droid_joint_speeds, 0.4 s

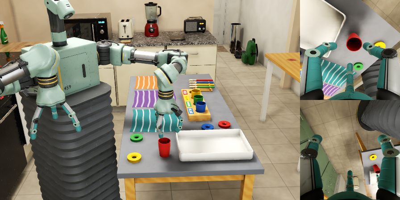R joints 101 56 -73 132 -116 132 121, 342 -250 251, 0 0 -100, 0 100 0, 142, tips 0 -82 147, 71 41 147, -71 41 147. L joints 85 34 -82 102 -133 118 -49, 495 151 115, 0 0 -100, 23 -97 -1, 74, tips 0 45 146, 39 -23 147, -39 -23 147. Torso joints 390. Base. Camera 1195 -689 739, -62 67 -41, 74 67 -3

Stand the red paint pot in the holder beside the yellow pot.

[0.00, 0.00, 0.00, 0.00, 0.00, 0.00, 0.00, 0.00, 0.000, 0.000, 0.000, 0.000, 0.000, 0.000, 0.000, 0.000, 0.000, -0.05, -0.05, -0.02, -0.04, -0.03, -0.05, 0.03, 0.47, 0.000, 0.000, 0.000, 0.000, 0.000, 0.000, 0.000, 0.000, 0.000, 0.000, 0.000, 0.000, 0.000]
